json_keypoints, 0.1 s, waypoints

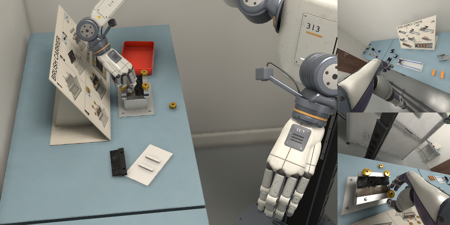R 213 -603 959, -1 0 -100, -3 100 0, 31, tips 15 24 124, 24 70 126, 6 69 125, -10 40 65, -22 39 59. L 629 68 1285, 0 0 -100, -100 0 0, 96, tips 15 12 123, 21 -106 124, 4 -106 125, -13 -107 122, -28 -104 102. Camera 1237 217 1998, -63 -40 -66, -52 85 -1
{"right": {"points": [213.3, -603.4, 1078.7, 213.2, -629.1, 958.7, 211.8, -577.9, 958.7], "thumb": [14.9, 23.6, 124.5], "index": [24.0, 70.3, 125.7], "middle": [6.0, 69.5, 125.1], "ring": [-9.7, 40.5, 64.8], "little": [-21.6, 39.2, 59.2]}, "left": {"points": [629.5, 67.8, 1404.6, 571.4, 67.7, 1284.7, 687.4, 67.8, 1284.6], "thumb": [15.1, 12.0, 123.1], "index": [21.1, -105.7, 124.2], "middle": [4.0, -106.2, 125.3], "ring": [-12.5, -106.9, 121.5], "little": [-28.1, -104.4, 102.2]}}

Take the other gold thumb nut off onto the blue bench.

{"right": {"points": [210.5, -602.9, 1078.8, 195.2, -623.2, 958.8, 226.9, -582.9, 958.9], "thumb": [14.4, 23.2, 124.4], "index": [23.8, 70.7, 125.7], "middle": [5.9, 69.5, 125.3], "ring": [-9.7, 40.6, 65.6], "little": [-20.9, 39.0, 58.4]}, "left": {"points": [629.4, 67.9, 1404.8, 571.4, 67.6, 1284.9, 687.4, 68.2, 1284.8]}}
